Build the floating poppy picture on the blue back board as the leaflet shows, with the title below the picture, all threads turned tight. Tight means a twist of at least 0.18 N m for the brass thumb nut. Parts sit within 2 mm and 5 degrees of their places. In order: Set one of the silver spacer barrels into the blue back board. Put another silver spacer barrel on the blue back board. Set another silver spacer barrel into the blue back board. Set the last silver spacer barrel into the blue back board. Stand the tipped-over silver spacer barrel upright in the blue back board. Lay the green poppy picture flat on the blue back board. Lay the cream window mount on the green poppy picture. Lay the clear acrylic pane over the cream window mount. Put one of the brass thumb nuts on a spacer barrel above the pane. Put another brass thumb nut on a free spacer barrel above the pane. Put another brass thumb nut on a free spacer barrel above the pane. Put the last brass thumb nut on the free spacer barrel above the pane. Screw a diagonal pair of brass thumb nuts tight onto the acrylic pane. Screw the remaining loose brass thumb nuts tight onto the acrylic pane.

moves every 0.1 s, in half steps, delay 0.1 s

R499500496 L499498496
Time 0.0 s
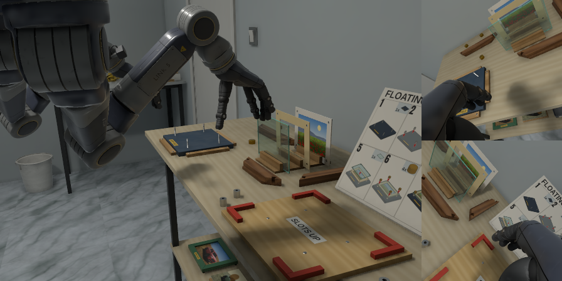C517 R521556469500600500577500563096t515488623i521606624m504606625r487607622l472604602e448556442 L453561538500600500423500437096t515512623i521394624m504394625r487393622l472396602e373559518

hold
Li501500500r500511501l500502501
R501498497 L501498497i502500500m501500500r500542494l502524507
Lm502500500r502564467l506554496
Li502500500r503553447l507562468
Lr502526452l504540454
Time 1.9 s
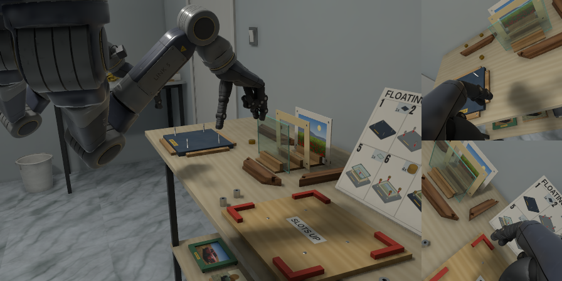C517 R521556469500600500577500563096t515488623i524605624m506606625r490540568l478538564e448556442 L453561538500600500423500437096t515512623i524395624m506394625r490460566l478461560e373559518

R504494499502500499500r500500499l501500498
R511486500505502496500e513502501
R518476502509502495500l500500498e522504502
R524468501510504494500e529502504
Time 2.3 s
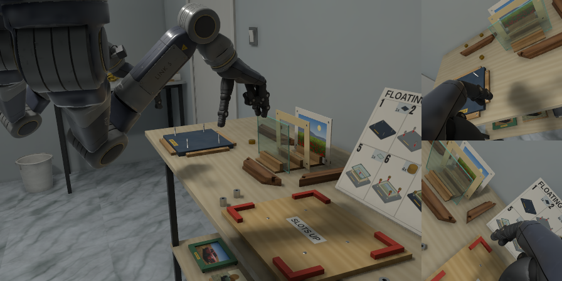C517 R523554470502600502578497563096t515488623i524605624m506606625r490540566l479538562e449556442 L453561538500600500423500437096t515512623i524395624m506394625r490460566l478461560e373559518

R529460504514504491500e537502503
R534454504515504488500l500501499e545506500
R537448503517504487500e551506500
R539442502518504485500e558504495
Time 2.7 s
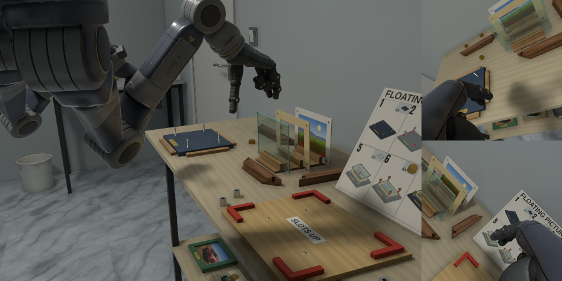C517 R530545472510599512579485560096t515488623i524605624m506606625r490540566l479539560e457557443 L453561538500600500423500437096t515512623i524395624m506394625r490460566l478461560e373559518

R540438499517504483500e565506490
R540436498517502483500e570506486
R537436496517502483500e574504480
R535438495514500482500e576506475
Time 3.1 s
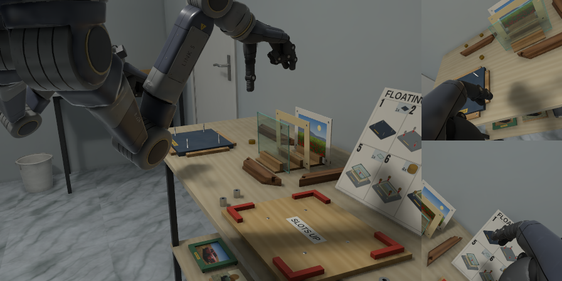C517 R540531473522595523577468555096t515488623i524605624m506606625r490540566l478539560e471558441 L453561538500600500423500437096t515512623i524395624m506394625r490460566l478461560e373559518

R531446492513498482500e577506466
R527454492509498484500e578506457
R522464491507496484500e577506449
R520476490504496488500e573506444
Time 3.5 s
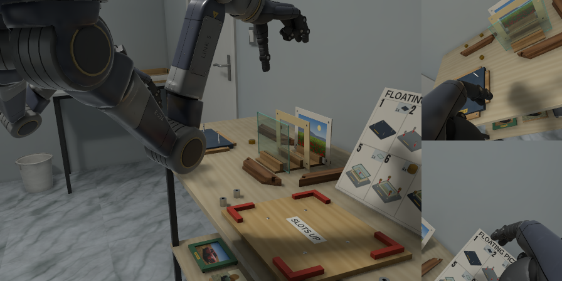C517 R547519472534589530572454553096t515488623i524605624m506606625r490540566l478539560e488558434 L453561538500600500423500437096t515512623i524395624m506394625r490460566l478461560e373559518

R517488489499496492500e568504437
R513502489496494495500e563502431
R511516485493494498500e557504427
R511528483492496501500e550502423
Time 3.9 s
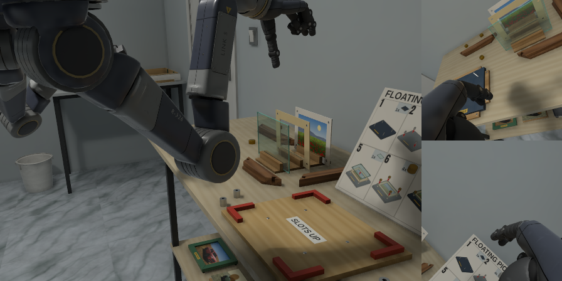C517 R550518470538587530567451556096t515488623i524605624m506606625r490540566l478539560e503559420 L454561538500600500423500437096t515512623i524395624m506394625r490460566l478461560e373559518

R509540479489496504500e543502421
R508550476488496509500e534502421
R506556472487498511500e526500423
R504560471486500514500e521498426
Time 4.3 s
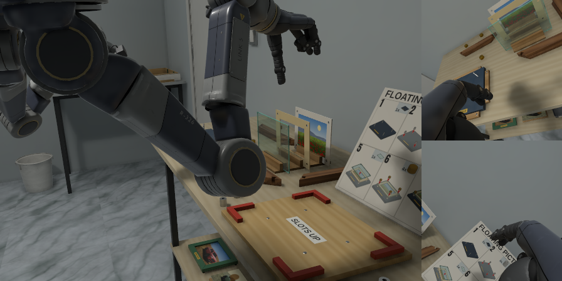C517 R552528466534591523567459562096t515488623i524605624m506606625r490540566l478539560e513560403 L454561538500600500423500437096t515512623i524395624m506394625r490460566l478461560e373559518

R500562468487500518500e514498430
R500562466487502518500e509498434
R497560465489502517500e504498438
R495556465491502516500e501498446
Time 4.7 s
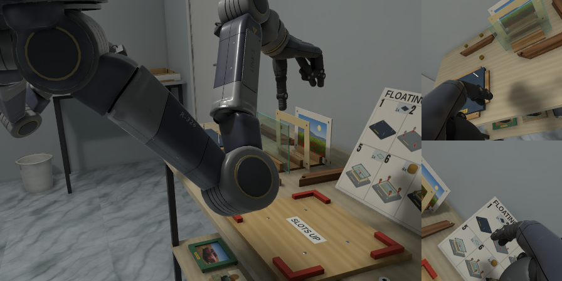C517 R552543459522597514572474565096t515488623i524605624m506606625r490540566l478539560e516560387 L454561537500600500423500437096t515512623i524395624m506394625r490460566l478461560e373559518

R494550468491502516500e500498455
R494542472493504516500e499496464
R493534477494504513500e499496470
R495526481495502508500e498498477
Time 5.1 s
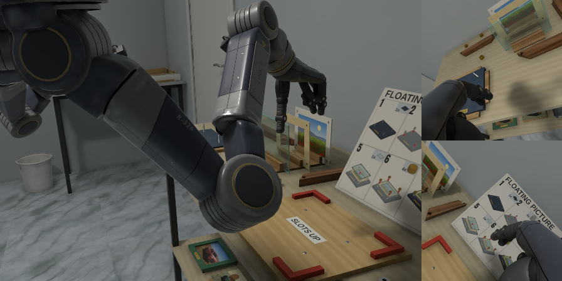C517 R551553452511599508576487564096t515488623i524605624m506606625r490540566l478539560e515559376 L454561537500600500423500437096t515512623i524395624m506394625r490460566l478461560e373559518

R494516485496500506500e499498485
R497508493e500498494
hold
hold
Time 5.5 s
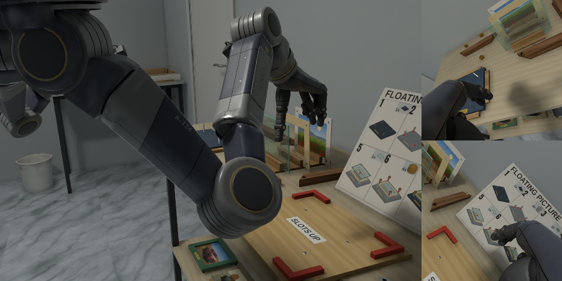C517 R550557450507600505576491564096t515488623i524605624m506606625r490540566l478539560e515559372 L454561537500600500423500437096t515512623i524395624m506394625r490460566l478461560e373559518

R497498499
hold
R505504492500502500500t500505501i500491501m500494500 L505504492t500495501i500509501m500506500
R530520473501504502500t500512501i500485501m500488500 L529522474500498500500t500488501i500515501m500512500
R556536455499504503500i500486501m500488500 L551538455500496500500i500514501m500512500
R569546446499504503500t500513500i500489500m500488500 L566546443502494499500t500487500i500511500m500512500
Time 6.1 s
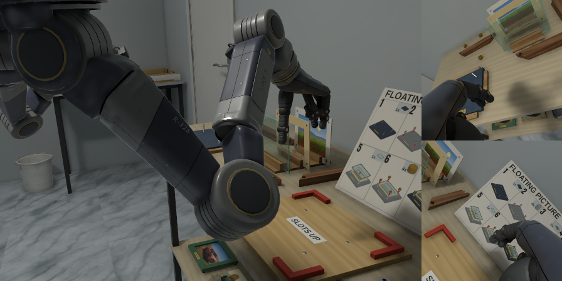C517 R553559448506600505577492563091t515493624i524597626m506601625r490540566l478539560e513560371 L456563535500600500423500436091t515507624i524403626m506399625r490460566l478461560e375560518

R574548442499504503500t500513500i500489500m500488500e477512468 L571548439502494499500t500487500i500511500m500512500e552516497
R574548442498504501500t500514500i500489500m500488500e482508470 L571550439500494500500t500486500i500511500m500512500e555512498
R572548442498506501500t500513500i500489500m500488500e485506478 L569550439500496500500t500487500i500511500m500512500e560512494
R572548442t500511500i500495500m500489500e490504485 L569552439500496500500t500489500i500505500m500511500e563512491
